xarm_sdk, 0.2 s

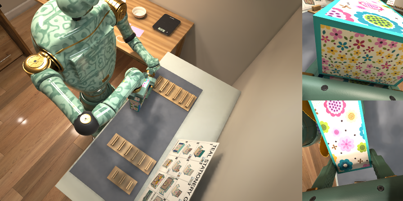R 381 -20 961, 0 0 -100, 98 19 0, 61. L 363 58 881, 18 -95 -27, -98 -19 0, 74. Base. Camera 667 -402 1875, -20 41 -89, 83 55 7
right.set_servo_cartesian([380.6, -19.9, 961.5, 179.8, 0.0, 101.0])
right.set_gripper_position(475)
left.set_servo_cartesian([362.6, 58.3, 881.4, 179.8, -74.6, -78.7])
left.set_gripper_position(572)
base.move(0.0, 0.0, 0.0)

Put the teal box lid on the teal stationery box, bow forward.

right.set_servo_cartesian([381.0, -19.8, 959.1, 179.8, 0.0, 100.9])
right.set_gripper_position(459)
left.set_servo_cartesian([361.3, 64.0, 882.8, 180.0, -74.4, -78.9])
left.set_gripper_position(602)
base.move(-0.1, -0.1, 0.0)
